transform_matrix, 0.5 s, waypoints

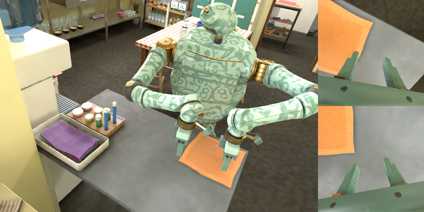R 510 -28 142, 3 1 -100, 100 -2 3, 50. L 515 149 142, 3 1 -100, 100 -2 3, 50. Base. Camera 1191 13 816, -79 -18 -58, -30 95 11
right matrix: 0.025 0.999 0.032 0.510 1.000 -0.025 0.009 -0.028 0.010 0.031 -0.999 0.142; gripper: 0.050
left matrix: 0.018 0.999 0.031 0.515 1.000 -0.018 0.008 0.149 0.009 0.031 -0.999 0.142; gripper: 0.050
base: 0.000 0.000 0.000

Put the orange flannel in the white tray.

right matrix: 0.221 0.975 -0.003 0.344 0.975 -0.221 0.006 0.033 0.005 -0.005 -1.000 0.087
left matrix: 0.212 0.977 0.004 0.384 0.977 -0.212 0.003 0.202 0.004 0.004 -1.000 0.085
